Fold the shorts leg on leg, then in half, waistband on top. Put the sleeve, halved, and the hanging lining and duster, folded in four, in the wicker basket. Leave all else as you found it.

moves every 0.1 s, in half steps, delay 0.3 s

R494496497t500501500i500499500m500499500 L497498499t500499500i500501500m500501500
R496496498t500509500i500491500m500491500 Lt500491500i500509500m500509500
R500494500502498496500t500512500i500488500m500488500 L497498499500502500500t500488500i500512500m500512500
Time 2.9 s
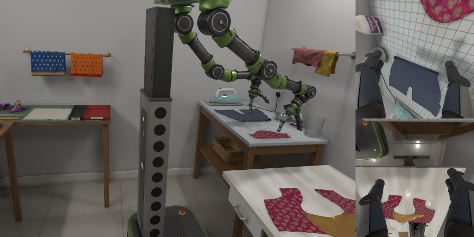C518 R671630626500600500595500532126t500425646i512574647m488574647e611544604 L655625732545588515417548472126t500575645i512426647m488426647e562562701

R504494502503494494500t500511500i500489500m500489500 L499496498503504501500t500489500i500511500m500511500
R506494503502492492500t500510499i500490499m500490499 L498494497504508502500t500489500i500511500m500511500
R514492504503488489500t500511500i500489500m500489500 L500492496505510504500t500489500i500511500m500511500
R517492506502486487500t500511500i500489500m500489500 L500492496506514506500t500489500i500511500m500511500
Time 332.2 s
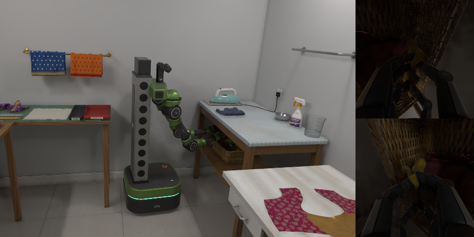C518 R654753847555579528425561477000t500493642i512508645m488509645e539727780 L648753868562578508574439527000t500507643i512492645m488491645e515728857

L499500503
R501502497 L499502503
R501506497 L499506503
R501512497 L501510502498498501500
R502516499 L501516502
R502520499 L501520502
R502522499 L499524503
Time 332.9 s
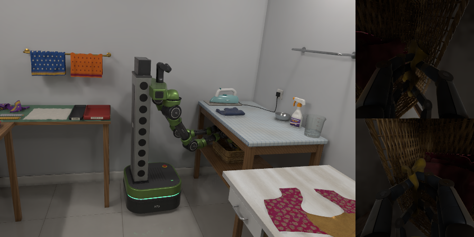C518 R654754847555579528425561477000t500493642i512508645m488509645e539727780 L649754868562578508574439527000t500507643i512492645m488491645e515728857

R501522497 L499524503501500502500
R498520497499500503500 L497522502
R495520496 L494522501499500503500
R493520495499500505500 L490520499499500505500
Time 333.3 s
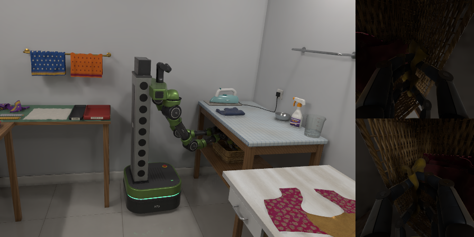C518 R655758848555579527425561477000t500493642i512508645m488508645e539727780 L649758868561579508574439528000t500507643i512492645m488491645e515728857

R487520494499500505500 L486520499499500505500
R484518493497500506500 L483518498500500507500
R482516492497500506500 L480516498500500507500
R482514492498500508500 L480514498498500508500
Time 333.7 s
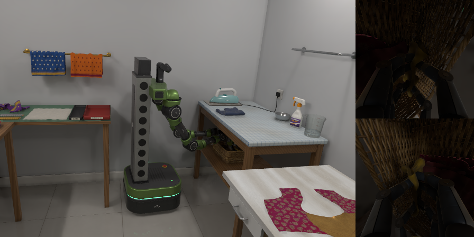C518 R654762847553580527423559476000t500493642i512508645m488508645e539727780 L648762868560580507576441528000t500507643i512492645m488491645e515728857

R481512490498500508500 L479512496498500508500
R479512491498500508500 L479512496498500508500
R478512490498500508500 L476512495498500508500
R478510490498500508500 L476510495498500508500
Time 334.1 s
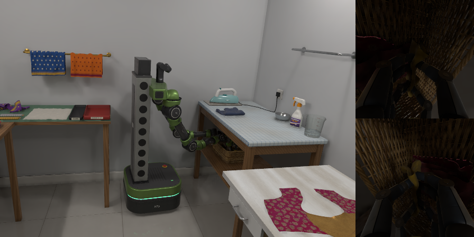C518 R651765846550583526421556476000t500493642i512508645m488509645e537728779 L645765867556583506578445529000t500507643i512492645m488491645e513729857

R479508491497502506500 L476508495
R482506492499502505500 L482504497499500505500
R487504494498500504500 L486504499
R493500495499500503500
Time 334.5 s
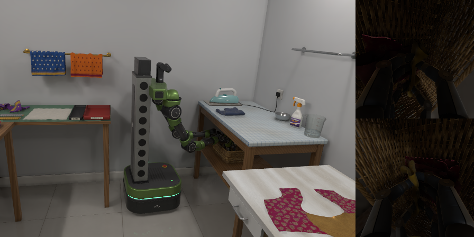C518 R648766845547585526418552475000t500493642i512508645m488509645e536729778 L642767866553585505580448530000t500507643i512492645m488491645e512730857

hold
L497498502501500502500
hold
hold
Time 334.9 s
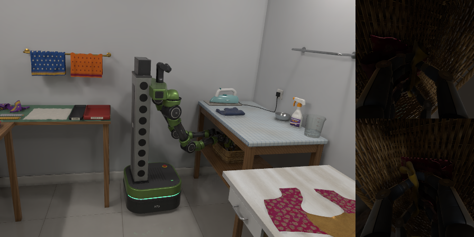C518 R646767845545586525417550475000t500493642i512508645m488509645e535730777 L640767865551586504581450530000t500507643i512492645m488491645e510731857

hold
R498504497498500501500 L497502502499498503500
R495506496498500504500 L496506500
R495508496499500505500 L494508501499500505500
R494508494499500505500t500506498 L493508500499500505500
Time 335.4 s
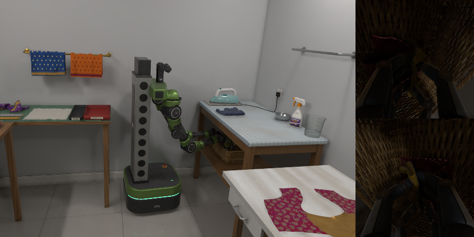C518 R645767845545586525417550475000t500493642i512508645m488509645e535730777 L639767865550586504582451530000t500507643i512492645m488491645e510731857

R495506496499500505500t500503499i500498499m500497499 L493504500499500505500t500497499i500503499m500504499
R494502494497500506500t500495502i500504501m500503501 L493502500499500505500t500504501i500497500m500498500
R493498495497500506500t500489503i500509502m500508501 L493500500499500505500t500511502i500491501m500492501
R493496495497500506500 L493498500500500507500t500510502i500493501m500494501
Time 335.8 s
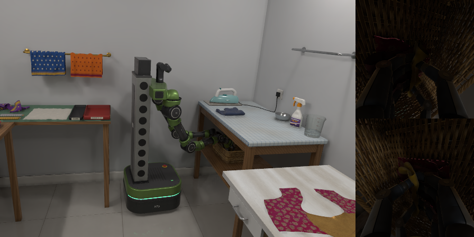C518 R645769844542587524416548475000t500493643i512508645m488509645e535730777 L639769865548587503583453530000t500507643i512492645m488491645e511731857

R490496499498500508500t500490502i500509502m500509501 L491496496498500508500t500511502i500490502m500490501
R490496499499500510500t500495500i500504500m500505500 L489494497497500511500t500505501i500495501m500495501
R487496498497500511500t500493500i500506500m500507500 L488496495495500512500t500507500i500493500m500493500
R486496496496500514500t500497500i500503500m500503500 L486496496496500514500t500504500i500496500m500496500
